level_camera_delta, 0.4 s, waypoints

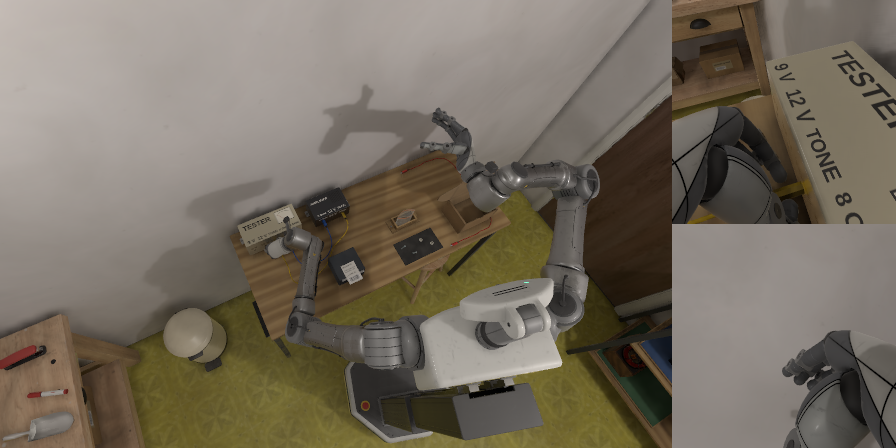R 293 786 671, -90 -12 42, 41 5 91, 104, tips 9 -10 133, 25 112 135, 7 113 135, -11 113 131. L -199 1485 610, -1 89 46, 85 -24 47, 9, tips 17 -33 122, 18 -68 123, 7 -47 75, -11 -44 66. Base. Camera 1521, 3 90 43, 100 -4 0

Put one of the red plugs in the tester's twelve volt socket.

R500500500500500500500 L515454486502505502499t500500500i500501501m500500505r500500505 B500500500
